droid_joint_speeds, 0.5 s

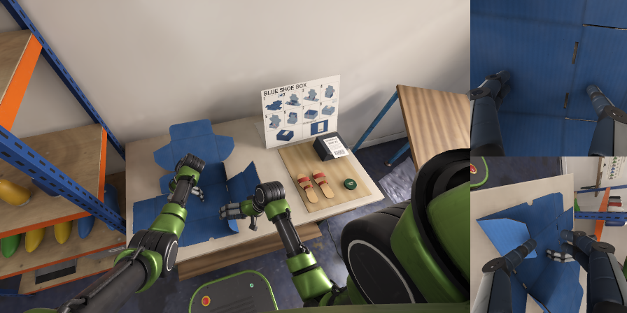R joints -3 -17 109 15 -88 -76, 376 -66 98, 16 81 -56, 10 55 83, 38, tips 0 -28 146, 12 27 147, -12 27 147. L joints -24 24 53 -33 -100 -71, 517 83 17, -15 -1 -99, 3 100 -2, 122, tips 0 71 145, 12 -67 147, -12 -69 145. Torso joints 713. Base. Head -16 56. Camera 95 -20 928, 54 -15 -83, -28 -96 0

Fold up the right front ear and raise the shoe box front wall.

[-0.23, -0.28, 0.22, -0.53, 0.47, 0.22, 0.86, 0.000, 0.018, -0.001, 0.000, -0.017, 0.000, 0.000, -0.017, 0.000, 0.00, 0.00, 0.00, 0.00, 0.00, 0.00, 0.06, 0.000, 0.000, 0.000, 0.000, 0.000, 0.000, 0.000, 0.000, 0.000, 0.000, 0.000, 0.000, 0.000, 0.00, 0.00]
